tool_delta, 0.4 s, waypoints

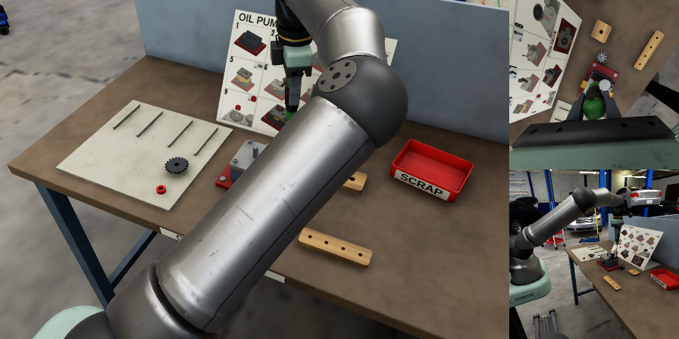R 71 497 723, 1 100 0, 10 0 -100, 33. Camera 741, -1 70 71, 100 1 0

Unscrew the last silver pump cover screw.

R501500493500500490467
